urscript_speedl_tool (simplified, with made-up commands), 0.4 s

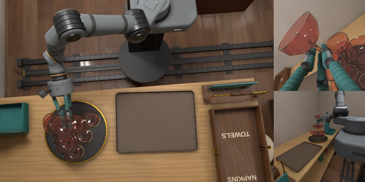R -285 1089 34, 15 32 -94, -99 0 -16, 16. Base. Camera 2253, 1 99 17, 100 -1 0

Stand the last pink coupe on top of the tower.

speedl(in_tool([-0.019, 0.077, -0.003, -0.13, 0.00, 0.04]), a=5)
rq_move(255)
set_base([0.000, 0.000, 0.000])
